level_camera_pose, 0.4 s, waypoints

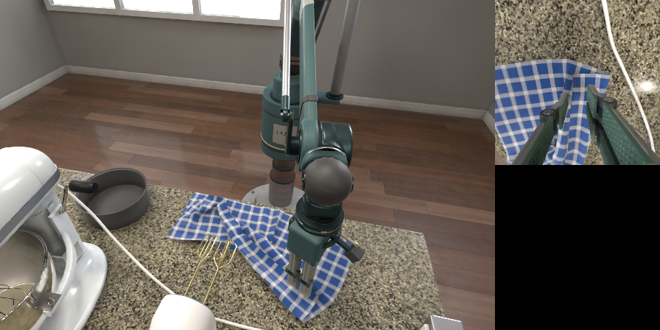R 138 654 386, 0 100 0, -65 0 -76, 34. Camera 723, 0 63 77, 100 0 0
R534664347500600500435500424034

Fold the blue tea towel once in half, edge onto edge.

R536672345502600502434503425034
